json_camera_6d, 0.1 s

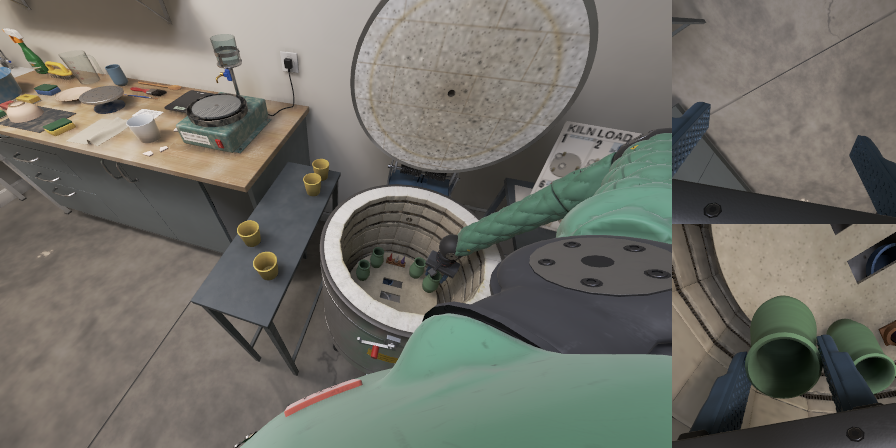R 404 213 1063, 0 64 77, -82 -44 36, 51. L -867 105 188, 0 64 77, -87 38 -32, 110. Base. Head -30 50. Camera 1266, 0 -64 -77
{"right": {"position": [0.404, 0.213, 1.063], "rotation": [-0.574, 0.628, -0.526, -0.819, -0.444, 0.364], "gripper": 0.051}, "left": {"position": [-0.867, 0.105, 0.188], "rotation": [0.501, 0.665, -0.554, -0.866, 0.384, -0.322], "gripper": 0.110}, "base": [0.000, 0.000, 0.000], "head": [-0.524, 0.873]}

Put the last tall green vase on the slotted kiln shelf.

{"right": {"position": [0.404, 0.232, 1.086], "rotation": [-0.574, 0.630, -0.523, -0.819, -0.444, 0.364], "gripper": 0.046}, "left": {"position": [-0.866, 0.105, 0.187], "rotation": [0.501, 0.665, -0.554, -0.865, 0.384, -0.322], "gripper": 0.110}, "base": [0.000, 0.000, 0.001], "head": [-0.523, 0.873]}
